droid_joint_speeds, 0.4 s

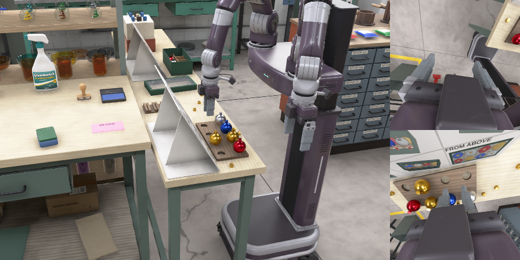R joints -36 30 38 88 -1 24 37, 370 35 104, 0 -1 -100, -1 -100 1, 30. L joints 60 15 25 104 0 36 -60, 239 500 225, 0 0 -100, 0 -100 0, 94. Torso joints 795. Base. Camera 834 1431 841, -24 -84 -49, -96 27 2

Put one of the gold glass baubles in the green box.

[-0.38, 0.48, -0.29, -0.58, -0.01, 0.39, 0.39, 0.68, 0.00, -0.01, 0.00, 0.01, 0.00, 0.00, 0.00, 0.00, 0.000, 0.000, 0.000, 0.000]
